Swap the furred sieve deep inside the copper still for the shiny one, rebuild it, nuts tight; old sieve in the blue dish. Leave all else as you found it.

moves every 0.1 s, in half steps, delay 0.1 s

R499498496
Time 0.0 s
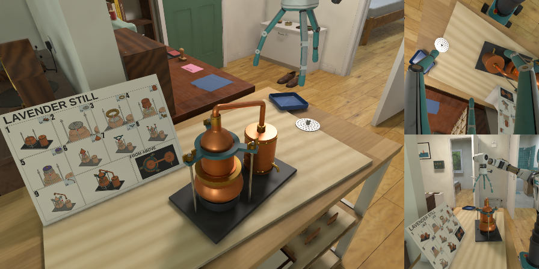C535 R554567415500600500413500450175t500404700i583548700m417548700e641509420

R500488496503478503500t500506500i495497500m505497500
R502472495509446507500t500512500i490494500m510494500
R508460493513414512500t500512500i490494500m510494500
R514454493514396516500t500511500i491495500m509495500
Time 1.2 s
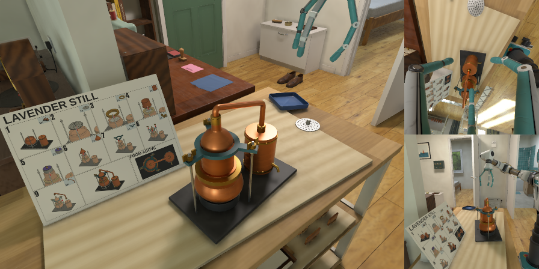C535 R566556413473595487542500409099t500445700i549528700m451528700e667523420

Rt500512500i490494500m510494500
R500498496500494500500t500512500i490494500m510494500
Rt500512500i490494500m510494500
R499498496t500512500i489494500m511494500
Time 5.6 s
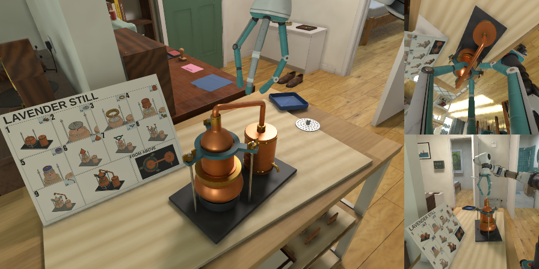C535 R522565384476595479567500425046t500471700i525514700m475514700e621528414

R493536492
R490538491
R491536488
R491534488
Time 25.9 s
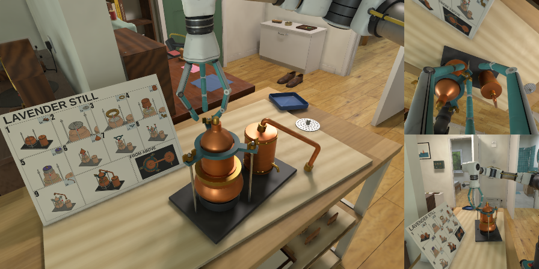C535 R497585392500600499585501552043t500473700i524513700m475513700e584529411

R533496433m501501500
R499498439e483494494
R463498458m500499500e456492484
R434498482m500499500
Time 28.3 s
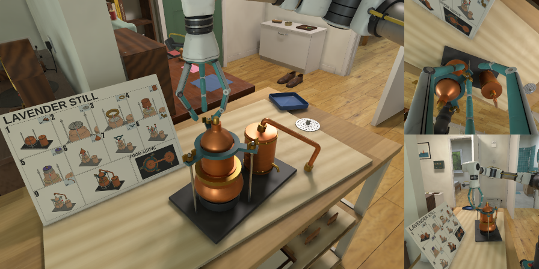C535 R496585391500600499585501552043t500473700i524513700m474512700e582529410

R500506466500568500500m502501500e499490498
R499500485500594500500m500500499e502490499
R500498496500600500500m499499500
R501498497500574500500
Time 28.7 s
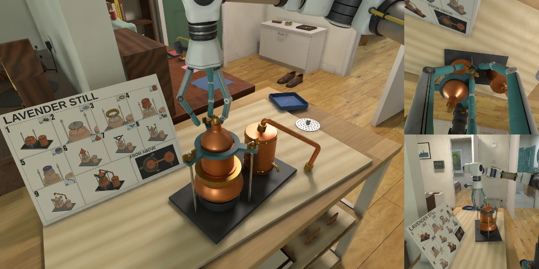C535 R497587386500600500598500517042t500473700i524513700m477514699e582527410

hold
R500496496
hold
hold
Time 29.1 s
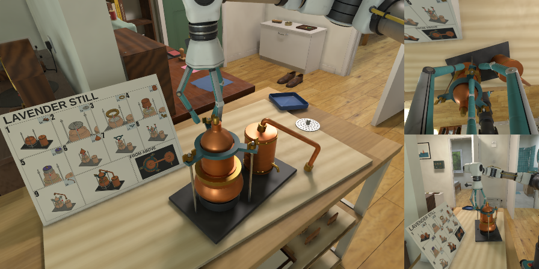C535 R497587386500600500600500492042t500473700i524513700m476514700e582527410

hold
Rt500506500i494497500m505497500
Rt500512500i490494500m510494500
Rt500512500i489494500m511494500
Rt500502499i498499499m502499499
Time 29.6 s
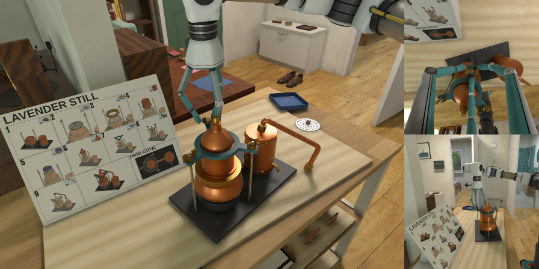C535 R497587386500600500600500493025t500482700i516509700m483510700e582527410

Rt500506498i492496497m507496497
Rt500510497i487493496m512493496
R500498496500480500500t500507499i492495498m508495498
R500498496500446500500t500505499i492496498
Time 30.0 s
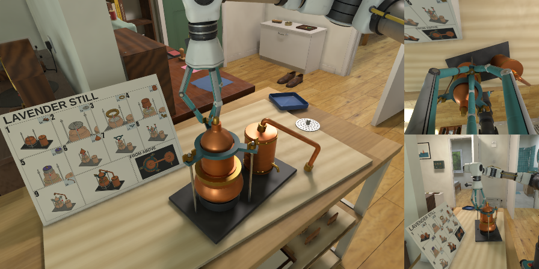C535 R497587386500600500600500494013t500487699i511506699m489506698e582527410

R500498496500412500500t500506498i491495497m508496497
R500498496500394500500t500508497i489494496m510495496
R500498496500386500500t500509497i488493495m512494496
R499498496500386500500t500509497i485493494m513493495
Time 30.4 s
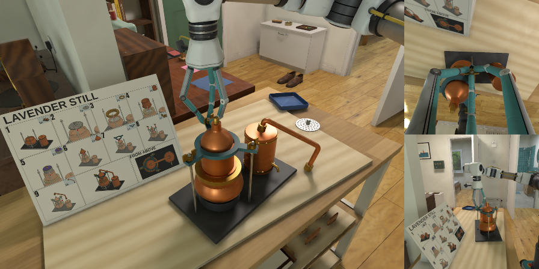C535 R497587386500600500592500539011t500489698i511505699m489506698e581529410

R499498496500404500500t500510496i483492493m514492494
R499498496500440500500
Rt500509497
Rt500504499i489495496m510495497
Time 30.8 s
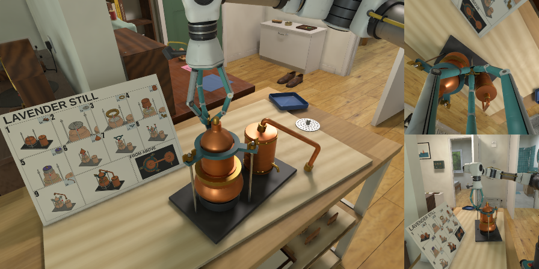C535 R497587386500600499562501579010t500490697i511506698m489506698e581530410

hold
Rt500505499
R501496497t500505499i490496497m509495497
R501480497t500504499i491497497m508496497
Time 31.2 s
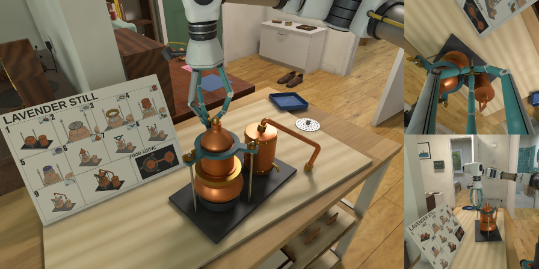C535 R497587386500600499561501579011t500489698i511506699m489506699e581530410

R503464501t500503499i492497497
R511460519500498500500m507496497
R522470543502494499500t500503499
R538482575500488500500t500503499i493498498m506497498
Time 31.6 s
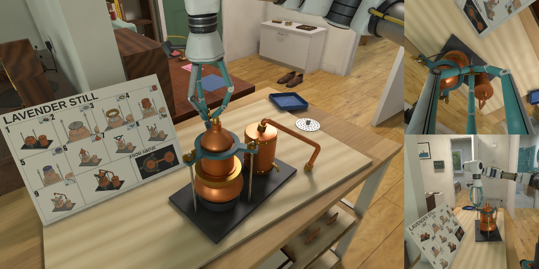C535 R498582388500600499561500580012t500488698i511506699m489506698e583528410

R552490600500486500500i494498498e566500518
R561494614500484500500m506498498
R563498619502484499500
R563504619502482499500t500502499
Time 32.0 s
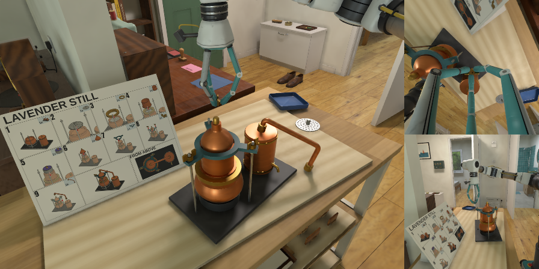C535 R507581407500600499553501585012t500488698i511506699m488506699e594528413

R561514618502482499500
R559532613500482500500
R555552603502480499500i494499498
R548578589502480499500
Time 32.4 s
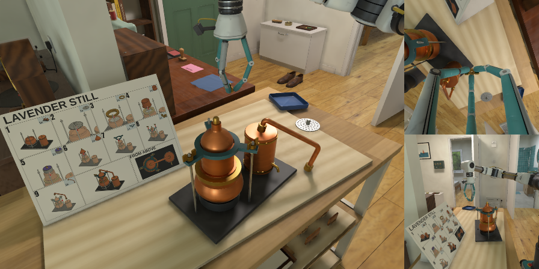C535 R517585427500600499544501590012t500488698i511506699m488506699e604531415

R540598575502478499500
R530612559500478500500
R523622545500476500500
R518628532502476499500
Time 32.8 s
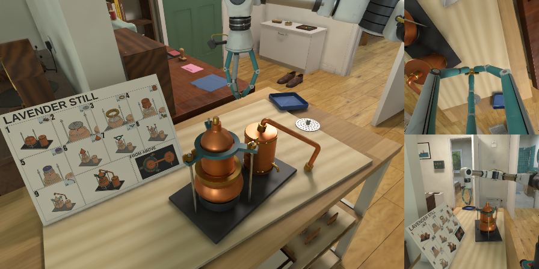C535 R523600437500600499533501594012t500488698i511506699m488506699e609540416

R514632520503478501500e513552501
R509628512503480501500
R505618507501484502500
R503594501500488500500
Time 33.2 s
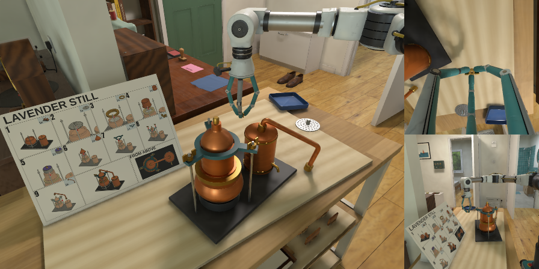C535 R525625442500600500520500598012t500488698i511506699m488506699e610548416

R501566497500492500500
R500542496
R500530496
R499518498
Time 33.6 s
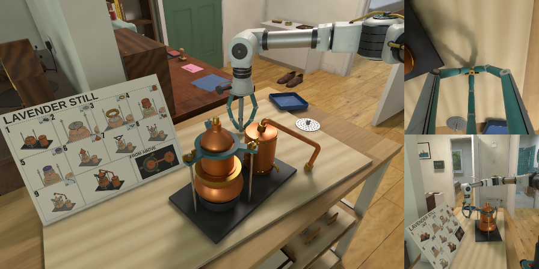C535 R525635442500600499516501599012t500488698i511506699m488506699e610552416

hold
hold
hold
Rt500501500i496499499m505498498
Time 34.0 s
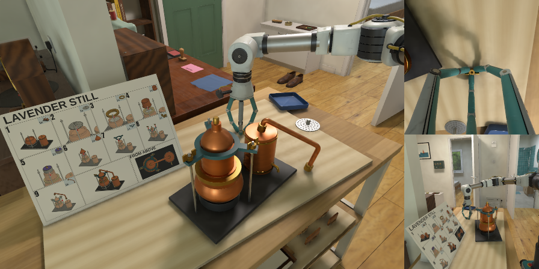C535 R525636442500600499516500599012t500488698i511506699m488506699e610553416

Ri499500500m502499500
Rt500499500i501500500m499500500
R501490497t500499500i501501500m499501500
R499468498500502500500t500498500i502501500m498501500
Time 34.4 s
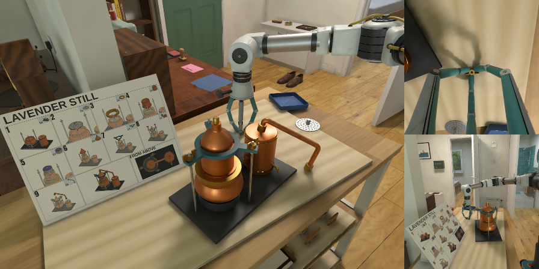C535 R525636442500600499516500599015t500487698i512506699m487507699e610553416

R499440498500506500500t500497500i502502500m498501500
R498404494500520500500t500494500i505503500m495503500
R497376492500534500500t500489500i510506500m491506500
R497360486500546500500t500490501
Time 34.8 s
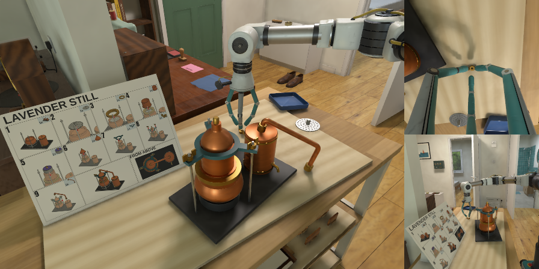C535 R525624442500600499525501597029t500480698i518510699m481510699e611548416

R494354483500552500500
R491356476500556500500
R486356469500560500500t500499500
R482360458500564500500e479438495
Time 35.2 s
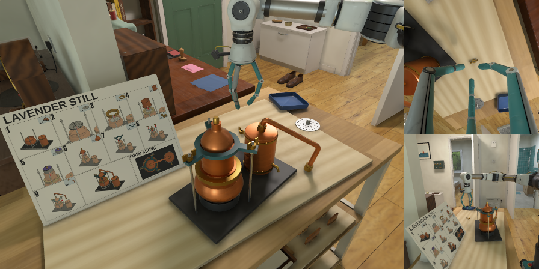C535 R524600439499600499554501584041t500473699i523513699m477513699e610538416

R479364448501566497500
R471372434499566498500
R467380423499564498500
R462394408500562500500e460436485
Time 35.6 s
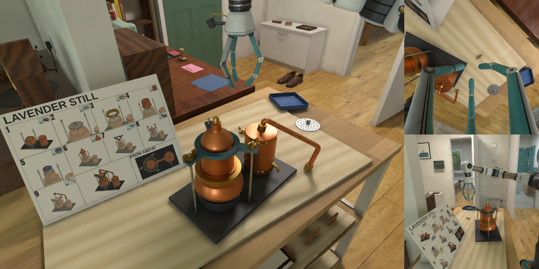C535 R519578429500600500581501558041t500473699i523513699m477513699e605528415

R457408394500558500500e461432482
R451428384500556500500e459430477
R447446374500554500500e454434474
R444464371500554500500
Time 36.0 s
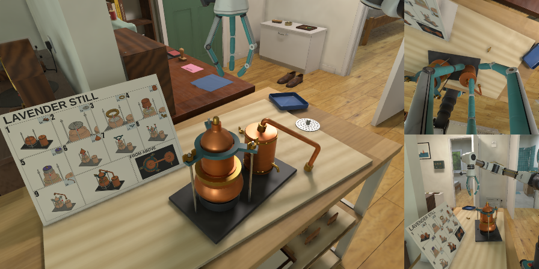C535 R512565411500600500596500529041t500473699i523513699m477513699e598516411

R445478367500552500500
R444492365498552501500
R442500366498552501500
R445506367498554501500
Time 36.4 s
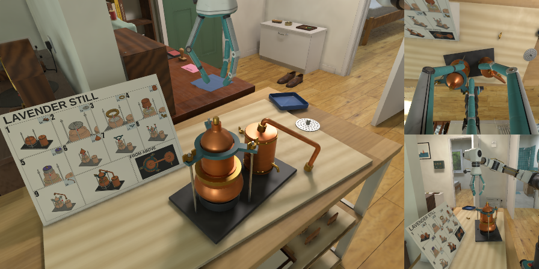C535 R502563390500600500600500499041t500473699i523513699m477513699e587511407

R444510365500558500500e426480466
R445520367500564500500e426478461
R445532369500566500500
R449550378498560501500
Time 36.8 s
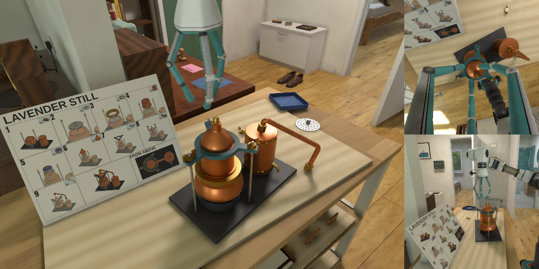C535 R491567365500600501592500460041t500473699i523513699m477513699e574507400

R455566391498552501500
R467574423498540501500
R480568452499530503500
R492546477499518503500
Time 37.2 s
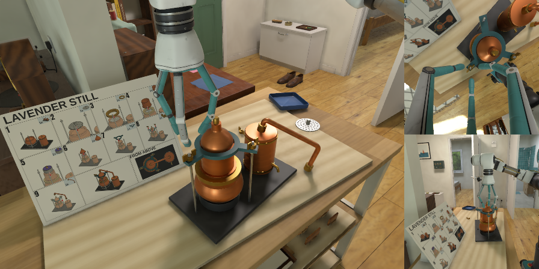C535 R486578353500600500581500442041t500473699i523513699m477513699e564509396

hold
R500506496500504500500
hold
hold
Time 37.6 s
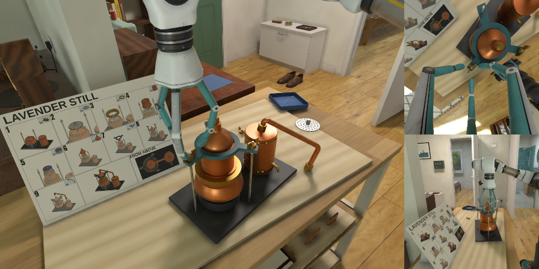C535 R486581352500600500579500438041t500473699i523513699m477513699e564510396

hold
R500510500500516500500
R501522502500532500500
R501532502500532500500
R500530500
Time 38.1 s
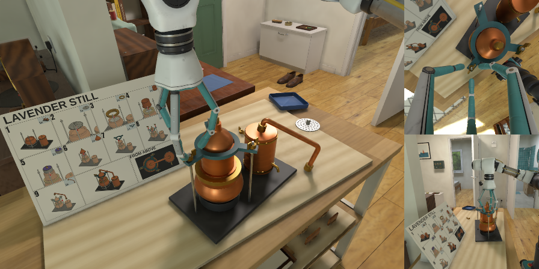C535 R486583353500600500572500430041t500473699i523513699m477513699e564511396

R501520497
hold
hold
hold
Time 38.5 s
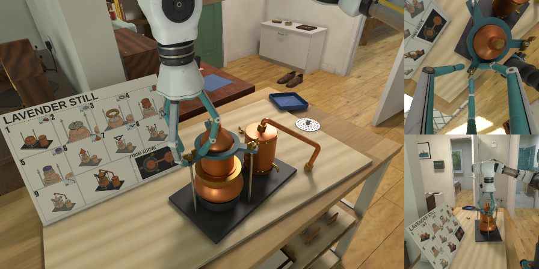C535 R486587353500600500568500427041t500473699i523513699m477513699e564512397

Rt500502500i499500500m502499500
Rt500508500i494497500m506497500
Rt500511500i491495500m509495500
Rt500505500i491495500m508495500
Rt500503499i496498499m505497499
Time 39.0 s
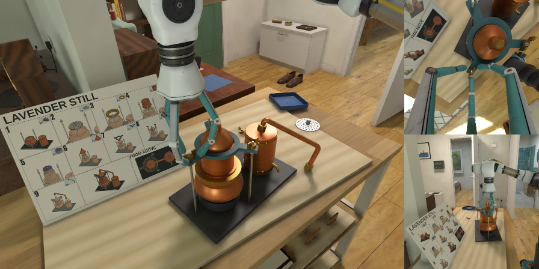C535 R486587353500600500568500427024t500483699i516509699m484509699e564512397

Rt500502500i500500501m500500501
Rt500501500i499499500m501500500
Rt500504499i494496498m506496498
Rt500509497i487493495m513493495
Rt500509497i487492495m513492495
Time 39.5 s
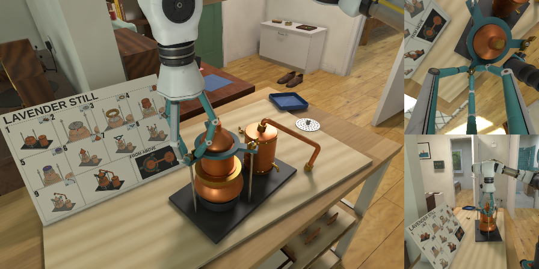C535 R486587353500600500568500427014t500486698i511507698m489507698e564512397

Rt500508498i491493497
Rt500504499i496496499m507495498
R499500498502494499500t500502499i497496499m505496498
R499500498502462499500t500502500
R499500498500424500500
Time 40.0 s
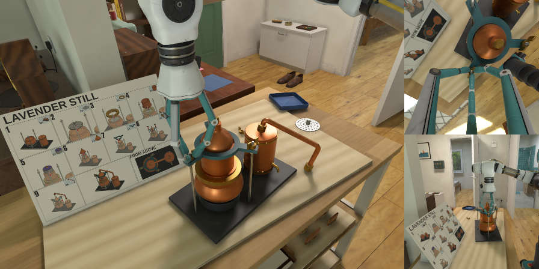C535 R486586353500600500572500430011t500488698i509507698m490506698e563512397

R500500500500396500500
R500500500500384500500t500504499i496494499m506498499
R499500498500380500500i497492499e496522506
R499502498502380499500i498492498m507499499
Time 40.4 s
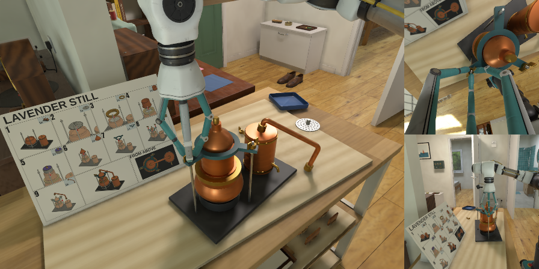C535 R486586353500600500597500477010t500488698i508508698m490505698e563516398

R499502498502380499500t500503499i499492498m506499498
R499502498500386500500t500501500i501493499m503500500
R499502498500418500500i501495499m501500500
R497502499500454500500t500500501i501496500m499501501
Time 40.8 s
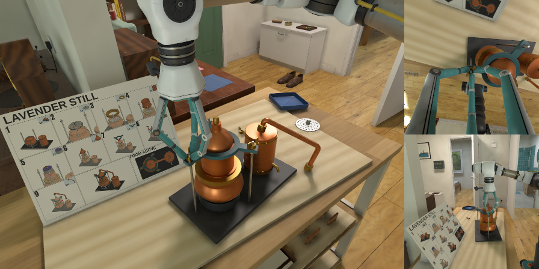C535 R486586353500600500591500542010t500487699i509507698m491506698e562519399

Ri502497500
Ri503498501
Rt500501499m499500500
Rt500500499
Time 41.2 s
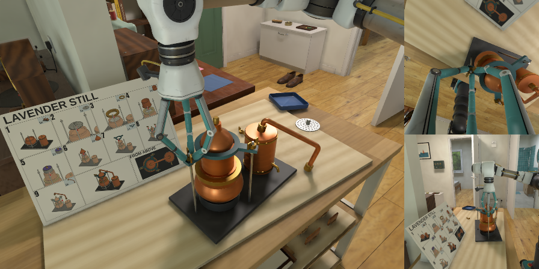C535 R486587353500600500585500553013t500486699i509508699m489507699e562519399

R499500496i502499500
R499498496t500500501i500500499m501500500
R499494496t500499501i501500500m500501500
R499492496t500498500i502500500m499501500
R513492489t500498500i503500500m498501500
R538494475t500497500i504501500m497501500
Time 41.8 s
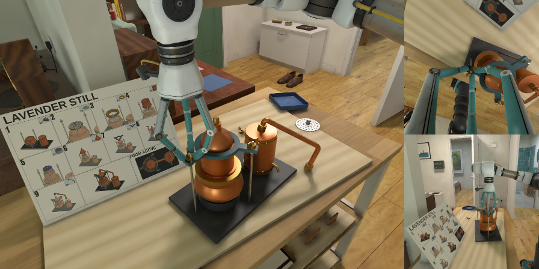C535 R486586353500600500585500553017t500484699i510509698m488508699e562519399

R535496468t500492500i509503501m492504500
R500498470t500490500i512505501m489505500
R457498482t500493500
R429498492
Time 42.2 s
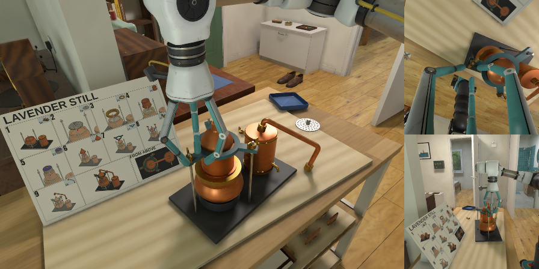C535 R486586349500600500585500553041t500473700i522516699m477513699e561519398

R440498511t500499500
R471498536e497500499
R504500556i502493500
R531498565
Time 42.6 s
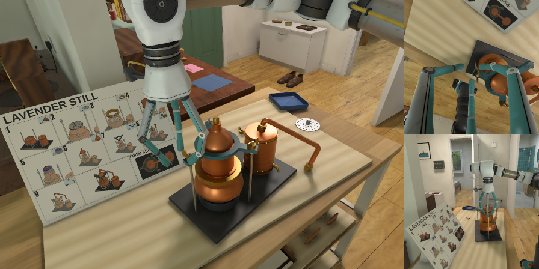C535 R481586353500600500585500553042t500472700i524514699m476513699e559519396

R546498543
R551498507m503505500
R550498467m505505500
R541498438m502502500
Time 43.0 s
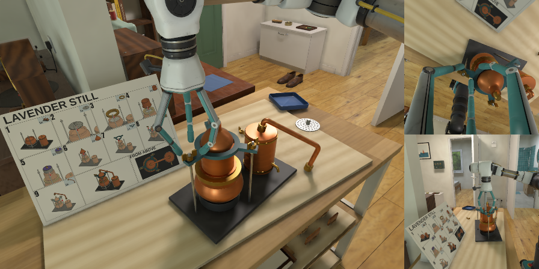C535 R490586356499600500585501553043t500471700i524513699m476514699e566519401

R517498436m501501500
R482498447t500502500
R448496470m500499500
R426498491
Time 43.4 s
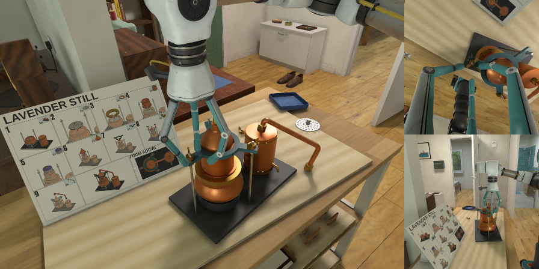C535 R488585349500600500585500553042t500473700i524513699m476514699e562518398

R440500511
R468498535i503495500
R503498554i502493500
R531498565i500498500
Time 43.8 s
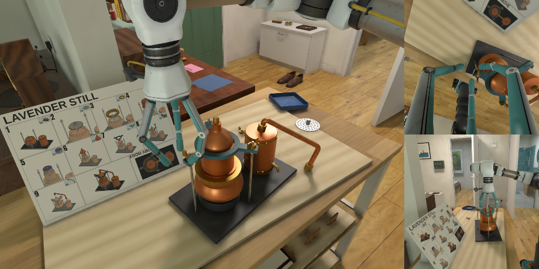C535 R481585353500600500585500553042t500473700i524513699m476513699e559519396

R546498543i499500500
R551500507m503505500
R550498467m505505500e526490512
R543498437m502502500
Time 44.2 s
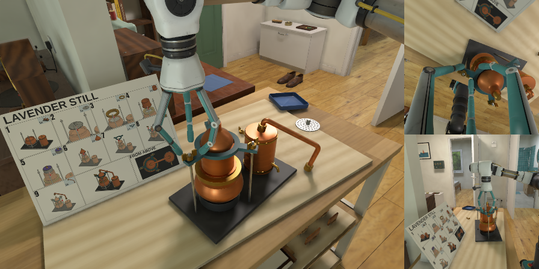C535 R489586357500600500585500553042t500473700i524514699m475513699e566519401

R517496436m501501500
R484498446
R448498470t500503499m500499500
R426500491t500501499
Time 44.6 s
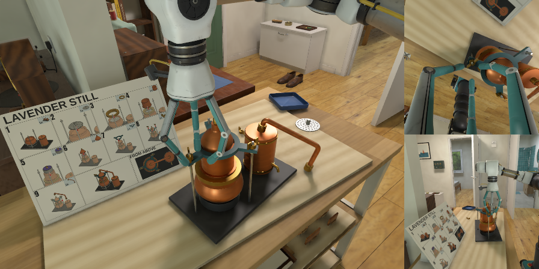C535 R488585349500600500585500553042t500473700i524514699m476514699e562517398

R438500512
R468498535t500499500i503495500
R503498554i502494500
R532498565
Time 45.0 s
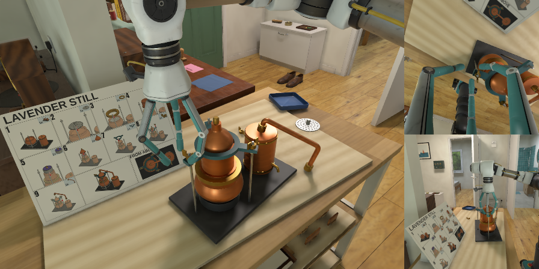C535 R482585354500600500585500553042t500473699i524514699m474510699e559519396

R546498543
R551498507m503505500
R550498467m505505500
R541496438m502502500
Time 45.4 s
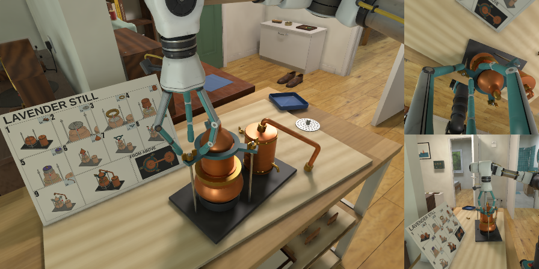C535 R490585356499600500585501553043t500472699i524513700m476514700e566519401

R517496436m501501500
R482498447t500502500
R448498470t500503500m500499500
R426500491t500501500
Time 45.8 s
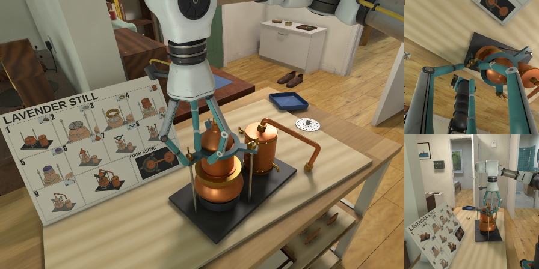C535 R487585349500600500585500553042t500473699i523516700m476514700e562518398

R438500512
R468498535i503495500
R503498554i502493500
R532498565i500498500e551500534
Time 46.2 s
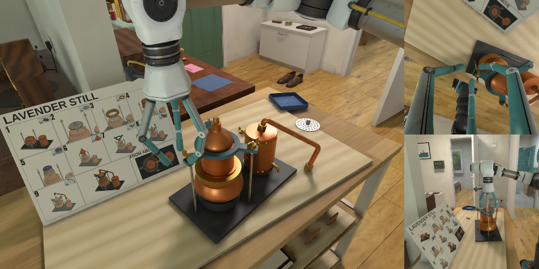C535 R482585354500600500585500553042t500473699i524513700m474510700e559519396

R546496543i499500500
R551498507m503505500
R550498467m505505500
R543498437m502502500
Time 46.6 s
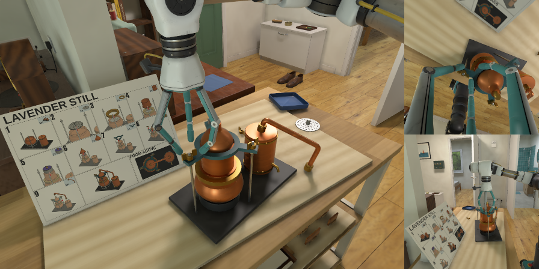C535 R490585356499600500585501553042t500472700i524513700m476514700e566518401

R517498436m501501500
R482498447
R448498470m500499500
R426498491
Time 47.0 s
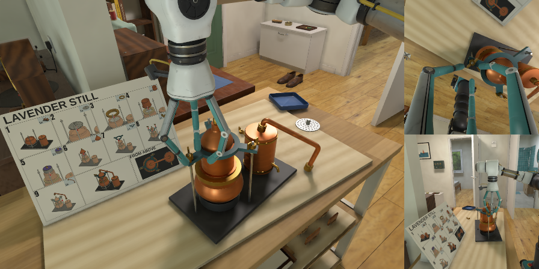C535 R488585349500600500585500553042t500473699i524513700m477514700e562517398

R435500498
R457498499i503495500
Ri502493500
hold
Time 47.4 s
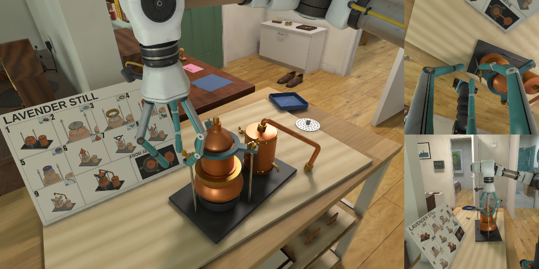C535 R480585349501600500585500553042t500473699i524514700m477514700e556518394

Ri500499500
Ri500501500
R501498502
R508498523
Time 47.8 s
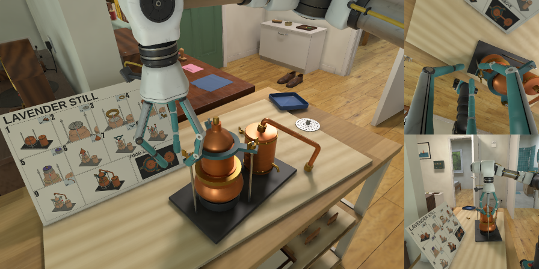C535 R480585349500600500585500553042t500473699i524514700m477514700e556518394

R518498544
R531498561
R540498558
R548498525m502504500
